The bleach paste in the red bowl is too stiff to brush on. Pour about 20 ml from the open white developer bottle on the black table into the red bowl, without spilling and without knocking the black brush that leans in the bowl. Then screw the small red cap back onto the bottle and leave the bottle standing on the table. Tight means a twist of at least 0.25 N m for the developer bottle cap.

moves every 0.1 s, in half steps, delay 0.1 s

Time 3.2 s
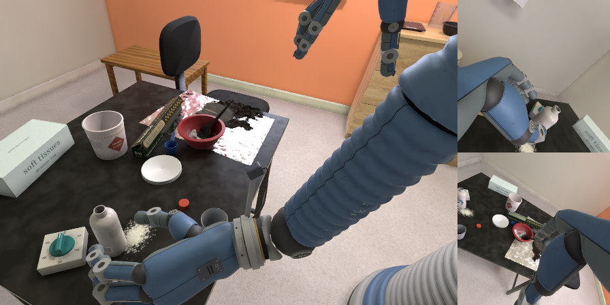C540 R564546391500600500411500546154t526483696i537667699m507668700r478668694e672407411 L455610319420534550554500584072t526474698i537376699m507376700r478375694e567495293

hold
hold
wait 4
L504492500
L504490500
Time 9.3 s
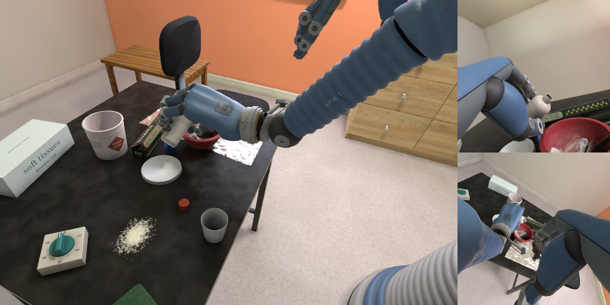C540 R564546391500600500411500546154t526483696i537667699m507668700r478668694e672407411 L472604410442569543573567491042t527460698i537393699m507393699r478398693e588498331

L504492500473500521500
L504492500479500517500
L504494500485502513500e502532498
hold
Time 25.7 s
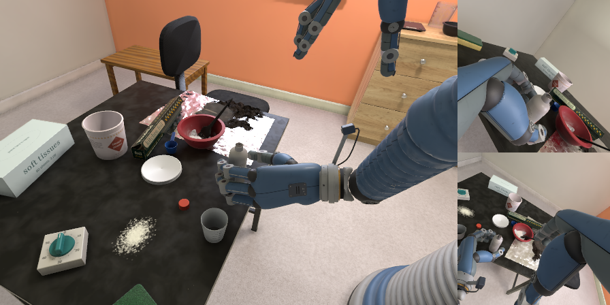C540 R564546391500600500411500546154t526483696i537667699m507668700r478668694e672407411 L513616381447536577583501556073t526474698i537376700m507376700r478375694e568508293

hold
hold
hold
R498506502496502506500t500504501i500496501m500496500r500496500 L506490496
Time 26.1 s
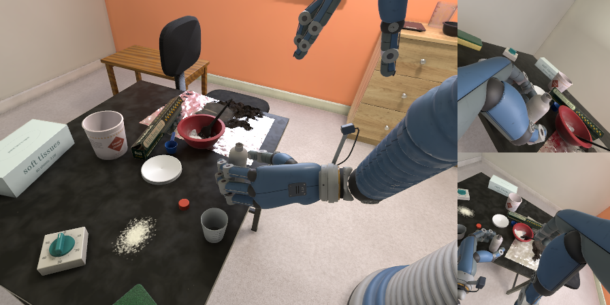C540 R564546391500600500411500546154t526483696i537667699m507668700r478668694e672407411 L513616381447536577583501556073t526474698i537376700m507376700r478375694e568508293

R494516506489506512500t500511502i500489501m500488500r500488500 L511480488
R484536509481510517500i500488501m500488500r500488500 L519464477494502498500
R475552513475512523500t500514500i500488500m500488500r500488500 L524450467486504493500
R467566512471512525500t500511500i500489500m500488500r500488500e454576584 L522438459475508489500
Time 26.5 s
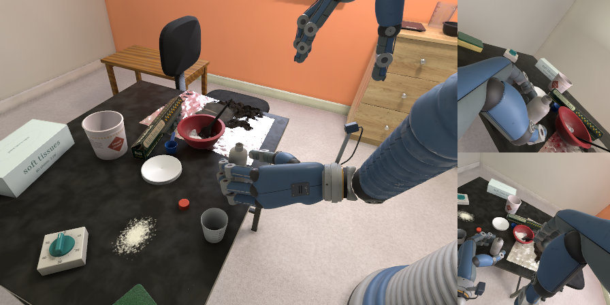C540 R562549391495600495413498549139t527492698i537656700m507658700r478658694e671408412 L514614379447537576583501556073t526474698i537376700m507376700r478375694e567505292

R465574514469514527500t500510500i500489500m500488500r500488500 L514434455467510484500t500496500i500504500m500504500r500504500
R463576514469514527500t500511500i500489500m500488500r500488500 L496436452461512484500t500488500i500512500m500512500r500512500
R463576514469514529500t500511500i500489500m500488500r500488500 L478444449459514482500i500512500m500512500r500512500
R461574512469514529500t500510500i500489500m500488500r500488500 L456460452459514482500t500489500i500512500m500512500r500512500
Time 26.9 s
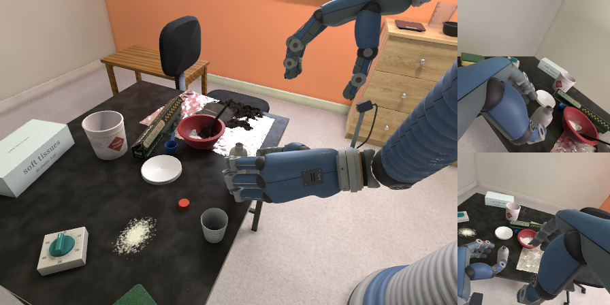C540 R554561393480596479417495556112t527505698i537642700m507643700r478644694e664422429 L517605371455554571586504551064t526470698i537381700m507381700r478380694e565484285

R461576512469516529500t500510500i500489500m500488500r500488500 L438474459461512482500t500498500i500505500m500505500r500505500
R461576512469516529500t500509500i500489500m500488500r500489500 L427488470461512482500t500498500i500503500m500503500r500503500
R461578512469516529500t500509500i500495500m500495500r500495500 L423496476459510482500t500497500i500501500m500501500r500501500
R461578512469514531500t500508500i500495500m500496500r500496500 L423500482459510484500t500501500i499500500m500501500
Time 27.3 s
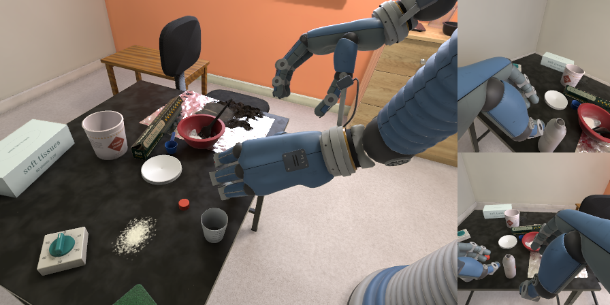C540 R546574394463586466423493564084t527518698i537628700m507628700r478628694e660448450 L508601363468574559590506543045t526462698i537391700m507391700r478390694e566466280

R461578510469514531500t500506499i500495499m500498499 L425504486459510484500t500496499i500503499m500502499
R464580508469516531500t500501500i500498500m500498500 L424508488459510484500t500498500i500501500m500501500
R464578506469516529500t500504500i500497500m500498500e508692534 L426512490459510486500t500495500i500502500m500501500e535502608
R468572504471514527500t499500500i500501500m500500501 L434514493463510488500t501492499i500504500m500502500e533522608
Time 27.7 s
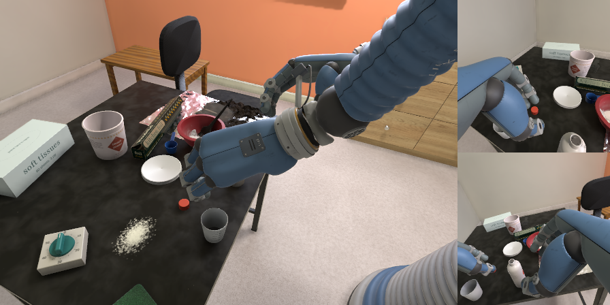C540 R538587394446571455430492571071t527526698i537622699m507624699r478625694e659478462 L495605359481590540594504535040t526459697i537393699m507393699r478391694e571457289

R472562505475512523500i500501500 L444514495466508490500t500500501i500499500m500499500e525540595
R476556501477512521500t500499500 L452518498468508492500t500502500
R476552495477514521500 L462524500468508492500
R476554491477514523500 L470534503468508492500
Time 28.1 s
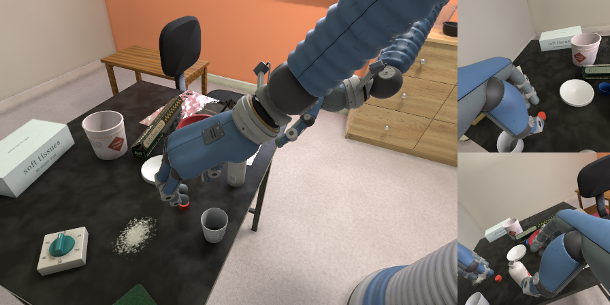C540 R531599394434556449436495577072t526526698i537623700m507624700r478625694e661505464 L484608357492597522596502528038t527456698i537393699m507393699r478391694e576460303

R479552489479512521500 L482542501470508491500t500501500
R483546489481510519500 L492544502474508493500
R486534489485508513500 L500536500482506495500
R492522492 L504522500
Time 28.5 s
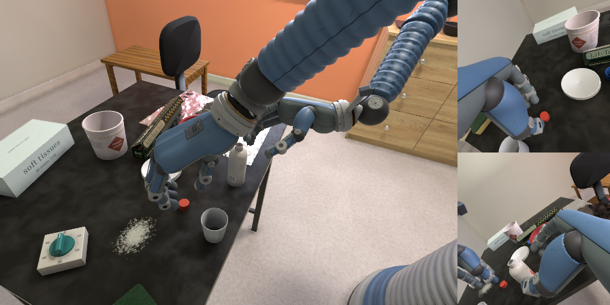C540 R526607392425540447441498581072t526526698i537624700m507624700r478625694e663524460 L479616357500600504597499523040t526458698i537392700m507392699r478391694e574472305

R494508498 L506510498
hold
L504498498
hold
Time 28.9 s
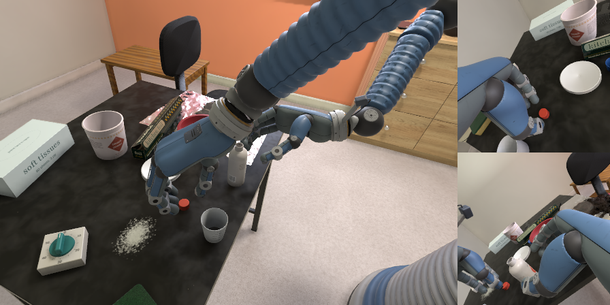C540 R524610391423536447443499582072t526526698i537624700m507624700r478625694e662530457 L480619356500600500598500521040t526458698i537392700m507392699r478391694e573476306

hold
hold
hold
R504496498
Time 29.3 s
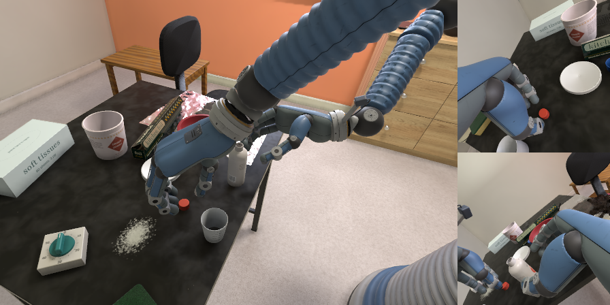C540 R524610391423536448443499582072t526526698i537624700m507624700r478625694e662530457 L479619356500600500598500521040t526458698i537392700m507392699r478391694e573476306

R504494498
hold
R504494500
hold
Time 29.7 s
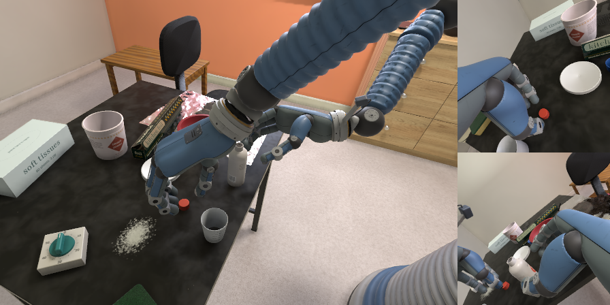C540 R524610391423536448444499583072t526526698i537624700m507624700r478625694e662529457 L479619356500600500598500521040t526458698i537392700m507392699r478391694e573476307

hold
hold
hold
hold
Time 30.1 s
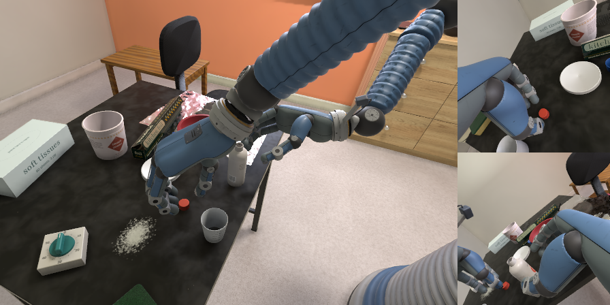C540 R525610391423536448443499583072t526526698i537624700m507624700r478625694e662529457 L479619356500600500598500521040t526458698i537392700m507392699r478391694e573476307

hold
hold
hold
hold
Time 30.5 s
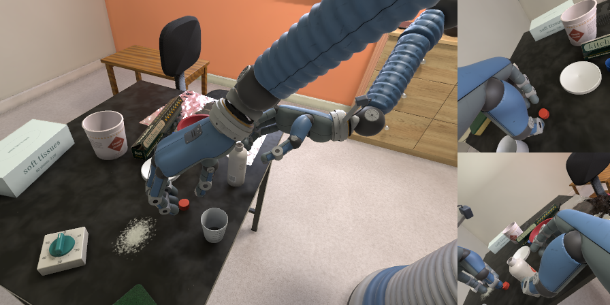C540 R525610391423536448443499582072t526526698i537624700m507624700r478625694e662529457 L479619356500600500598500521040t526458698i537392700m507392699r478391694e573476307

hold
R486506489t500502500i500499500m500499499r500498500 L502500502t500498500r500501500
R469514476t500506499i500497499m500498499 L498506506t500495499i500502500m500501500
R452524462t500502500i500499500 L494516510t500498500i500501500
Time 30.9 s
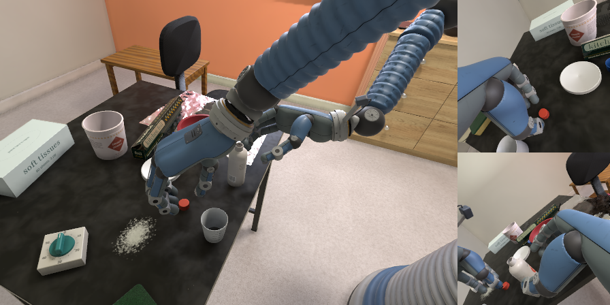C540 R524610391423536448444499583071t526526698i537624700m507624700r478624694e662530457 L479619356500600500598500521040t526458698i537392700m507392699r478391694e573476307

R448526461t500506500i500497500m500498500r500494500 L490522510t500495499i500503499m500502499
R457520468t500503501i500496501m500496501r500495500 L492526508t500502500i500500501m500501500
R473512479m500496500r500495500 L496526506i500499500
R491504488t500503500i500495500m500495500r500495500 L500524506t500503501e501560512
